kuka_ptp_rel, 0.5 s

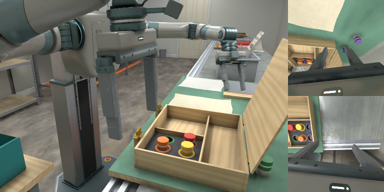R joints 93 64 -71 92 -91 107 -153, 601 -496 258, 9 0 -100, 0 -100 0, 128. L joints 88 47 -88 98 -88 57 -7, 705 168 152, 31 -47 -83, 84 55 0, 64. Torso joints 669. Base. Camera 809 -828 447, -46 82 -35, 87 50 1

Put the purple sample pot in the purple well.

R: PTP_REL {A1 0.00, A2 0.03, A3 0.02, A4 0.05, A5 0.01, A6 0.01, A7 0.02}
L: PTP_REL {A1 -4.59, A2 -9.38, A3 1.74, A4 -22.01, A5 2.41, A6 -2.41, A7 -9.90}
